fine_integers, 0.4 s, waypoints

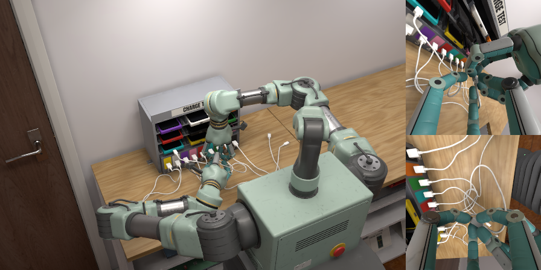R 486 -3 150, -1 0 -100, -82 58 0, 12, tips 0 -15 131, 13 7 132, -11 5 132. L 466 11 156, 81 -56 -19, 15 -12 98, 24, tips 0 19 146, 18 -10 147, -17 -10 147. Base. Camera -544 495 1253, 69 -30 -66, -42 -91 -3
48609,-266,14996,14440,-27850,-49,1150,0,-1450,13129,1309,658,13150,-1086,533,13175,46616,1078,15636,16190,8302,7078,2367,0,1890,14648,1843,-1042,14663,-1681,-975,14690,0,0,0

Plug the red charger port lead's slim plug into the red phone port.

48611,-288,15055,14438,-27856,-46,23,0,-1165,12938,422,512,12649,-92,330,12574,47059,721,15549,16206,8319,7065,1008,0,1080,14650,1118,-699,14668,-1321,-729,14703,-35,0,-1
